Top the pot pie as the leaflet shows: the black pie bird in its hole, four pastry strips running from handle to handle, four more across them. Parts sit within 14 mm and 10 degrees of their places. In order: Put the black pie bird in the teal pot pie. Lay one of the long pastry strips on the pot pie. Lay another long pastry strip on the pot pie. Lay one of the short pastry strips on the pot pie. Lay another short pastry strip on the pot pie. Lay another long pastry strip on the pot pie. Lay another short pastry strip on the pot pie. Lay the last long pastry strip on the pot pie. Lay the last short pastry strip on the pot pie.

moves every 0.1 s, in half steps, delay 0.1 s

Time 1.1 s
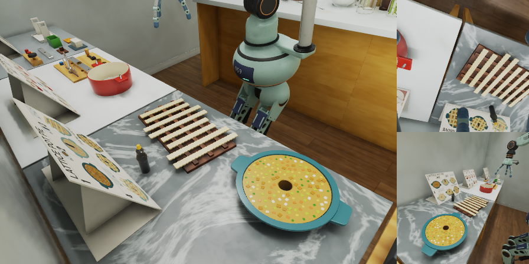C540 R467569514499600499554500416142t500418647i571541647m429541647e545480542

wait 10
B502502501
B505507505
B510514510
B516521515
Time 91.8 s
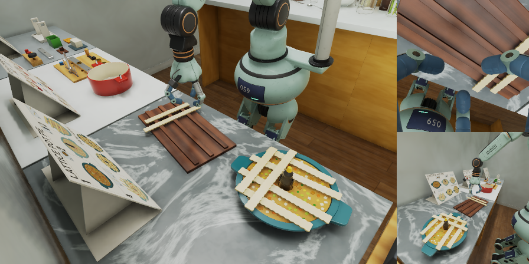C540 R486610423501600499436501577045t500469633i527515633m474515632e530492473

R434548580500510502500
R440564570502510500500
R455576551502508500500
R472582534
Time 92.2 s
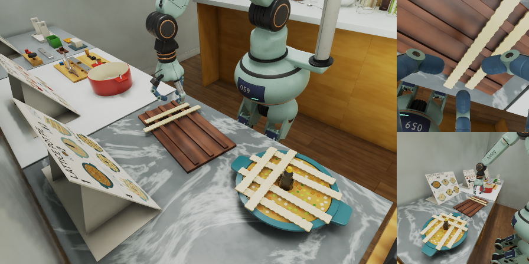C540 R469620443501600499443501582045t500469633i527515633m474515632e520496477

R487574517
R495560507
R498540502
R500524500
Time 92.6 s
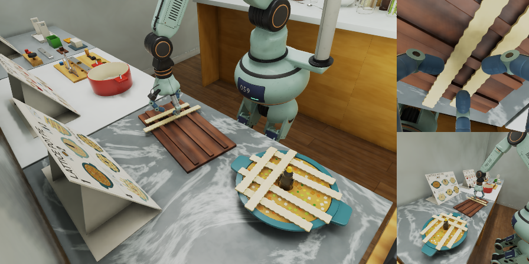C540 R465636448501600500444501583045t500469633i527515633m474515632e510504474

R502510500
R502504500
hold
hold
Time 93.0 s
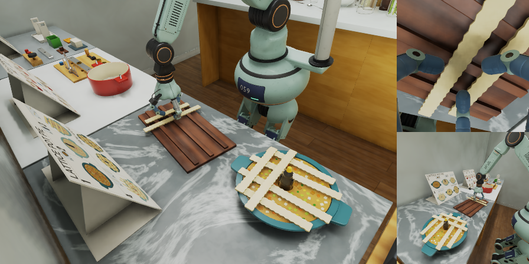C540 R465639448501600500444500583045t500469633i527515633m474515632e509506473

R500502500
R500506500
R500510498
R500512498
R500512498
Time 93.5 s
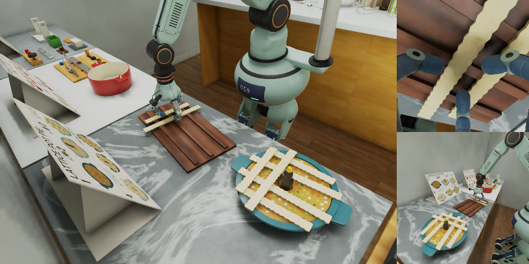C540 R465640448501600500444500583045t500469633i527515633m474515632e508507472

R500510500
R500510500
R500510500
R500510500
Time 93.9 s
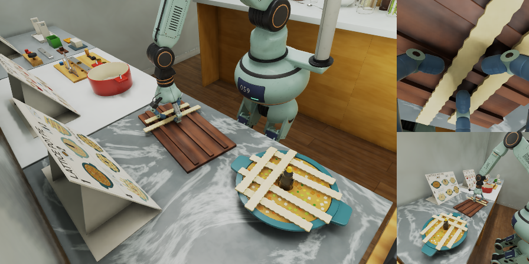C540 R465643448501600500444500583045t500469633i527515633m474515632e507508472

R500508500
R500498500
Rt500500501
hold
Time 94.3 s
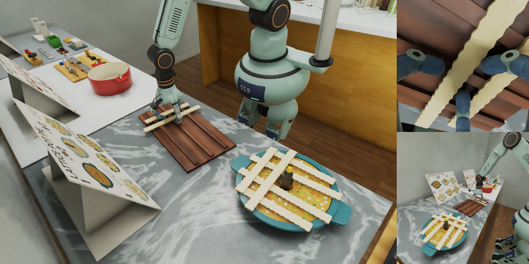C540 R465644448501600500444501583045t500470632i527515633m474515632e506509471

hold
R500500500
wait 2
R500498500500500502500
Rt500506500i496498500m504497500
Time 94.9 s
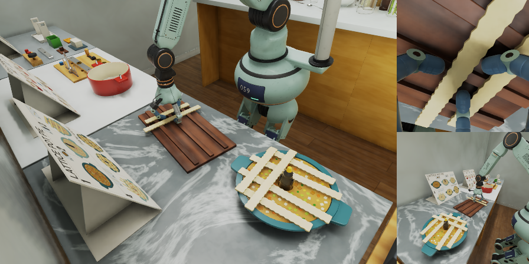C540 R465643448501600500444500583045t500470633i527515633m474515632e506509471

R500498502
Rt500506500i496498500
R500500500t500504500i496497500m504498500
Rt500503500i496497500m504498500
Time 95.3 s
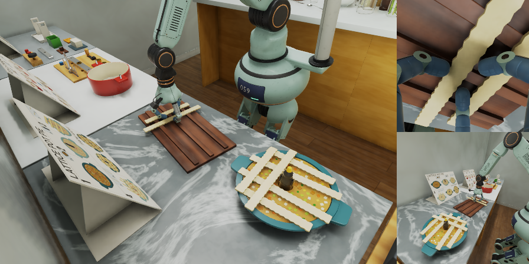C540 R465643448500600500444500583035t500476633i523513633m478513632e507508471

Rt500503500i496497500m504498500
Rt500498500i495497500m500499500
Rm499500500
Ri495497499
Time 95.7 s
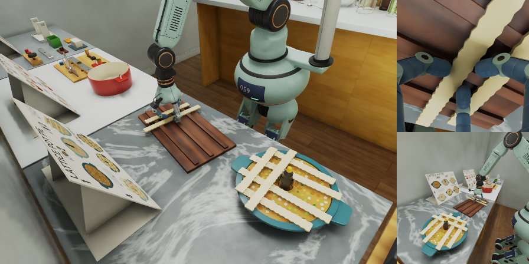C540 R465643448500600500444500583030t500476633i519511633m480512633e507508471

Rt500502499i498498498m503498499
Rt500505498i496497497m506496497
Ri497497497m507496497
Rt500506498i496497497
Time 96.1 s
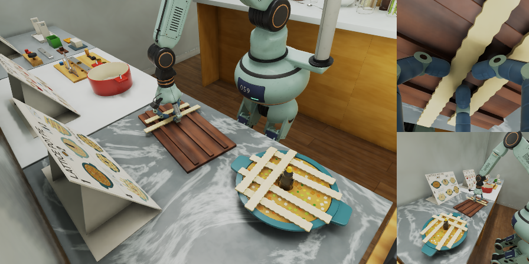C540 R465643448500600500444500583026t500476632i516510632m482511632e507508471

hold
Ri498496498m501496499
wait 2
R500492500
R500482500
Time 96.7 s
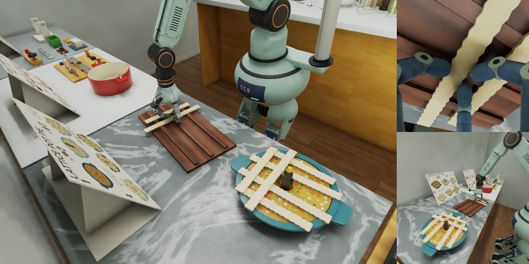C540 R465643448500600500444500583024t500477633i514511631m485511632e507508471

R500464500
R502446498i499497498m502497498
R509426492
R519414480500500500500
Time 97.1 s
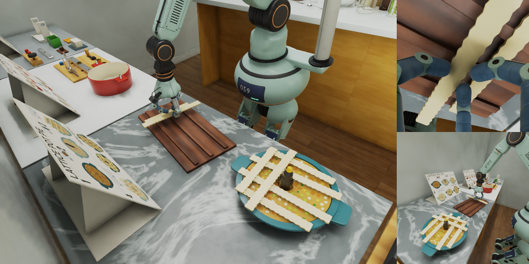C540 R465635448500600500444500583023t500477633i514510631m485510631e511503474

R533410461500498500500
R548418444500494500500
R562436431500492500500
R573454421500492498500
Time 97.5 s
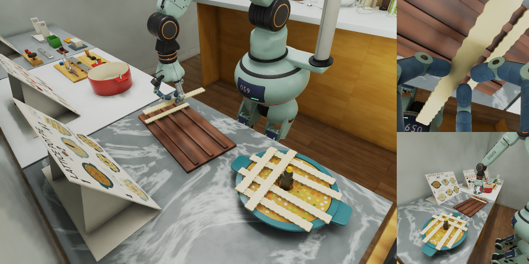C540 R471619442499600500443500582023t500476633i514510630m485510631e523494477

R577472414500492498500
R579486412500492498500
R579494410500492498500
R580498409500492500500
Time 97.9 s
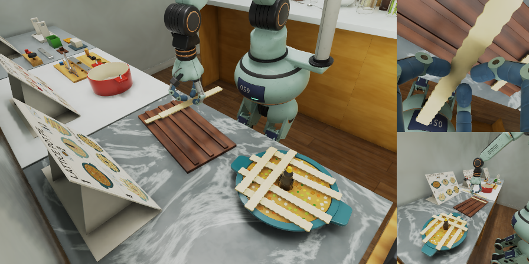C540 R487610424499600500438500579023t500476633i514510630m485510631e532491473

R581502411500494500500
R580502409500494498500
R579502410498492498500
R579502410498492498500
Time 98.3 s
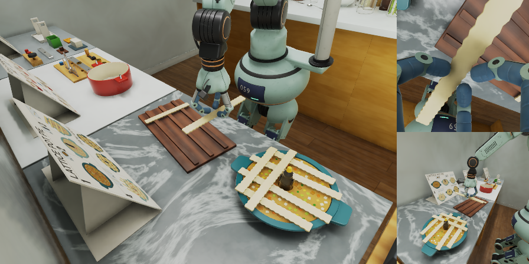C540 R507609402499600501434499575023t500476633i514510630m485510631e538494463

R579502412498492498500
R581502411500492498500
R580502409500492500500
R579502412498492500500
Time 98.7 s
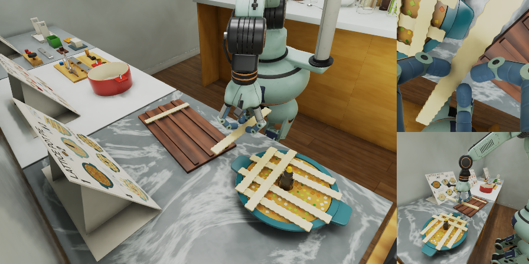C540 R525609383499600501429499571023t500476633i514510630m485510631e543500452

R579504412498492498500
R579506412498492498500
R574512419
R566516428500496500500
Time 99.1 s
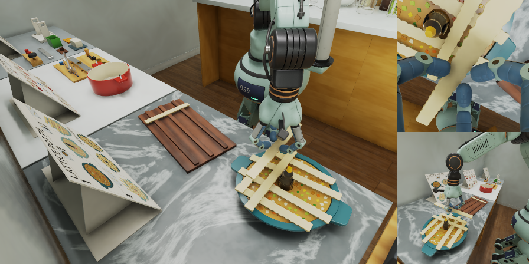C540 R542610363499600500425499566023t500476633i514510630m485510631e551509440

R550522444
R537524458
R520522476
R508520490
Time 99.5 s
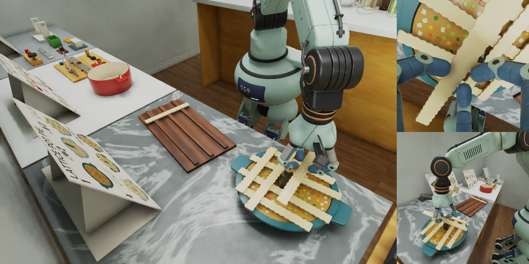C540 R554614350499600501424499565023t500476633i514510630m485510631e557521430

hold
R500504502
R498500500498500500500
hold
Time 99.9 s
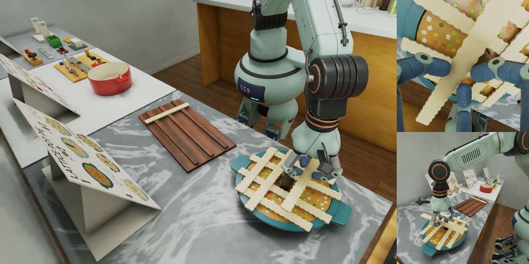C540 R555617349499600500424499565023t500476633i514510630m485510631e557523429

R500500500
hold
R502508500
R502516500
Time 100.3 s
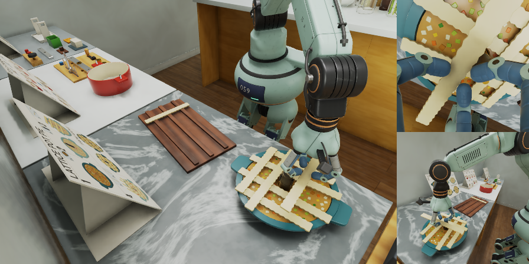C540 R555617349499600500424500565023t500476633i514510630m485510631e557522429

R502532500
R502544500
R502548500
R502546502
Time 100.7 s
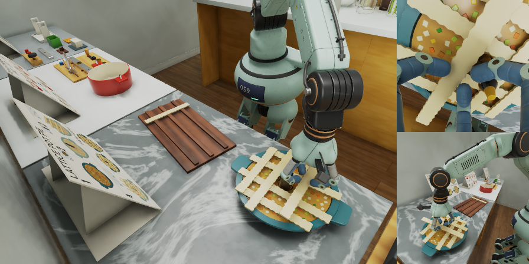C540 R556625349499600500424500565023t500476633i514510630m485510631e557525428

R500538500
R500530500
R500518500
R500510502
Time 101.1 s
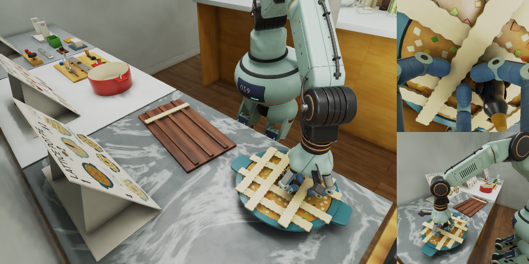C540 R556632349499600500424500565023t500476633i514510630m485510631e557529425

R500506502
Rt500504498i499498499m501498499
Rt500501500i500499500m500499500
Rt500499500i501500500m499500500
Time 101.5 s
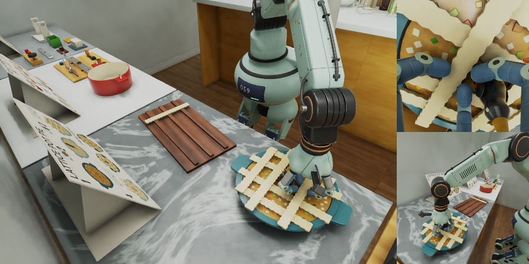C540 R556633349499600499424500565023t500477633i514511630m486511631e557530425

Rt500496501i503501500m497501500
Rt500494501i505502500m495502500
Rt500490501i510505501m490505501
Rt500495500i509504502
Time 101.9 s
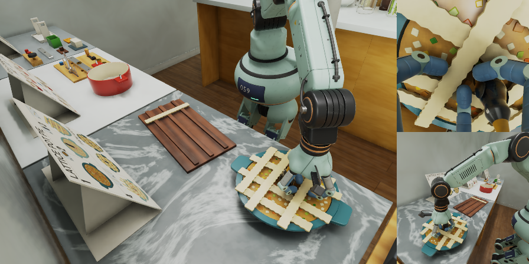C540 R556634349499600500424500565028t500474633i516511630m483511631e557530425

Rt500499499m493503501
R498500500i504501501
R496500503m498500501
R493500505
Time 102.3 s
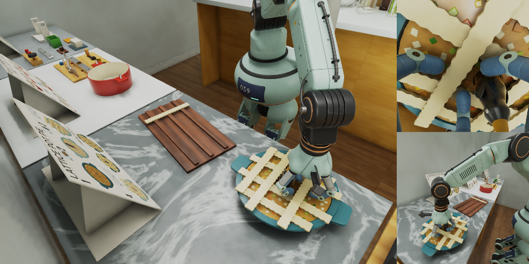C540 R556634349499600500424500565043t500469633i525515632m475515632e557530425

R491500508
R489500508
R489500508
R493500505
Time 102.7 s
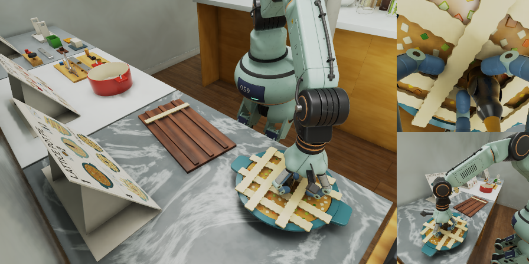C540 R554634351499600500424500565044t500470633i526515632m474515633e556529426

R496500503
hold
hold
R500488500
R500474500
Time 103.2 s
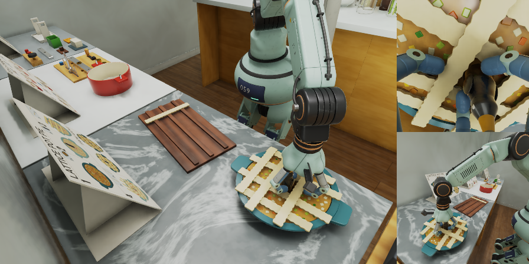C540 R553634351499600500424500565044t500470633i526515632m474515633e555528426

R502450500
R498430502
R481420520
R463418542
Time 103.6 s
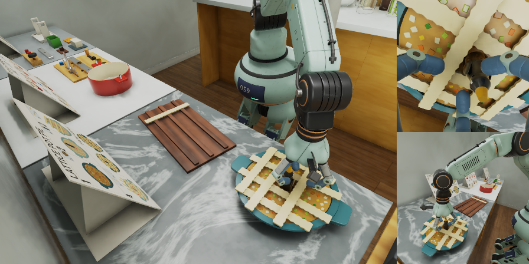C540 R553624351499600499424500565044t500470633i526515632m474515633e556523429

R443438566502502500500
R428464581502504500500
R421482588502506500500
R420490591502508500500
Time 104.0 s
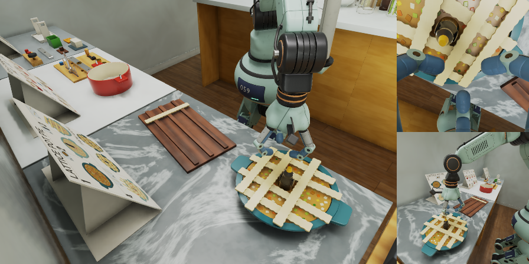C540 R541610364499600499425500566044t500470633i526515632m474515633e550508441

R421494590500508500500
R421498590500508500500
R421500590502508500500
R421500590502508500500
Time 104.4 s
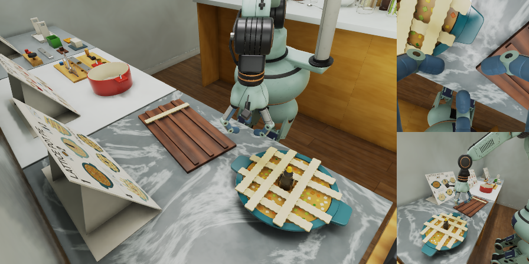C540 R524609384500600499429501570044t500470633i526515632m474515633e543498454

R420500593502508502500
R421498590502508502500
R421498590502508500500
R420500591500508500500
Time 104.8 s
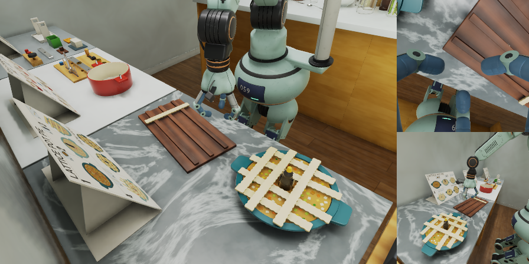C540 R506609404500600499433500574044t500470633i526515632m474515633e538493465

R420500591502508502500
R421500590502506502500
R421502588502506502500
R421506588500508500500
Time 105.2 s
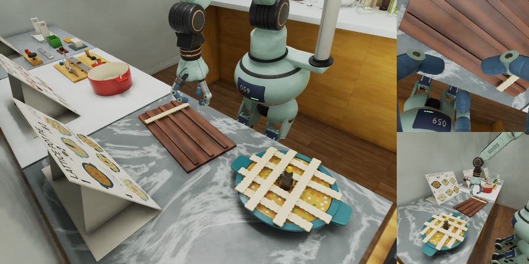C540 R489609425500600499437501578044t500470633i526515632m474515633e533490474

R421516588500508500500
R423526588502508502500
R428544581502508502500
R434562572502506502500
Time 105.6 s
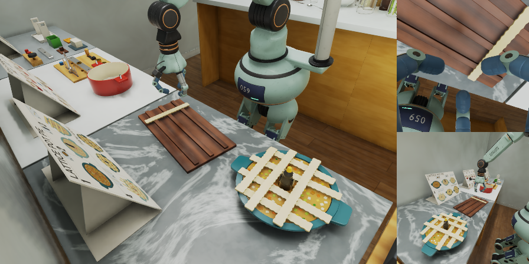C540 R472612444500600499442501582044t500470633i526515632m474515633e525491480

R449578554500504502500
R468584537
R483576519
R493562505
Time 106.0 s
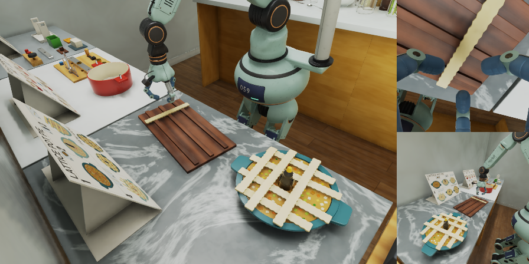C540 R460628457500600499445501584044t500470633i526515632m474515633e512500480

R498544500
R500526500
R502510500
hold
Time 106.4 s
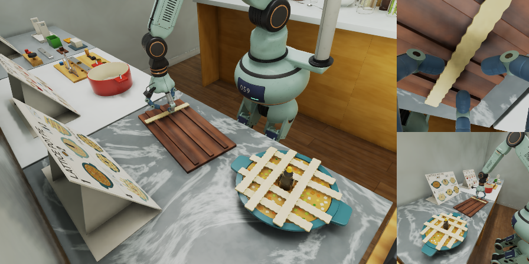C540 R459638458500600500445500584044t500470633i526515632m474515633e506505478

hold
hold
R500504498
R498508498
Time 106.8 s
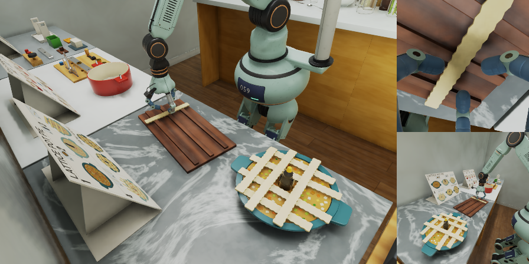C540 R459638458499600500445500584044t500470633i526515632m474515633e506505478

R498510498
R498510498
R500512498
R500512500
